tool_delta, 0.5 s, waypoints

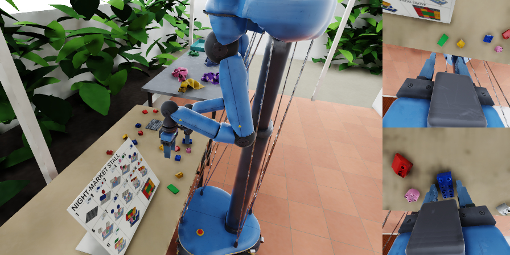R 17 871 1178, 0 100 0, 1 0 100, 48. L -68 663 795, 0 100 0, 28 0 96, 50. Base. Camera 898, 3 55 83, 100 -5 0

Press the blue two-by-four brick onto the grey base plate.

R500500507500500500460 L500500500 B500500500
